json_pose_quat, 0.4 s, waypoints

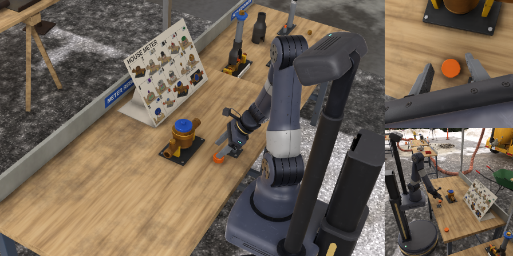R 334 -124 55, 50 28 -82, 50 -86 1, 60. Base. Camera -198 1167 1314, 34 -68 -64, -87 -49 6
{"arm": {"position": [0.334, -0.124, 0.055], "rotation": [0.072, -0.921, -0.250, -0.289], "gripper": 0.060}, "base": [0.000, 0.000, 0.000]}

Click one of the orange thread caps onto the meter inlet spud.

{"arm": {"position": [0.331, -0.124, 0.017]}}
